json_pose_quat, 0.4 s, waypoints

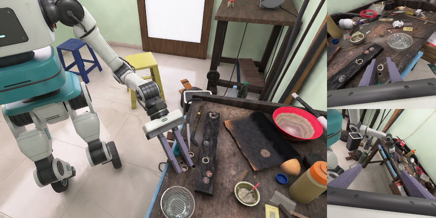R 360 -62 263, 9 86 -50, 89 15 42, 128. L 582 410 28, 82 7 -57, 9 -100 0, 32. Camera 828 247 553, -66 28 -69, 42 90 -4
{"right": {"position": [0.360, -0.062, 0.263], "rotation": [0.228, -0.477, -0.724, -0.443], "gripper": 0.128}, "left": {"position": [0.582, 0.410, 0.028], "rotation": [0.019, -0.887, -0.039, -0.461], "gripper": 0.032}}

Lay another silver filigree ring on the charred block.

{"left": {"position": [0.584, 0.411, 0.020], "rotation": [0.018, -0.884, -0.040, -0.466]}}
